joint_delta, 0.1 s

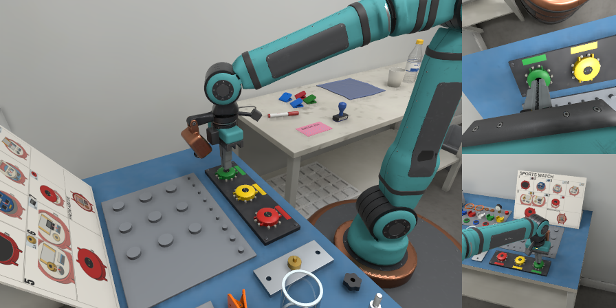R joints 15 -8 120 0 68 -26, 534 -126 851, 0 0 -100, -20 98 0, 3. Camera 707 527 1302, -23 -82 -53, -96 29 -3

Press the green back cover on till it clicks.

R500500500500501500504
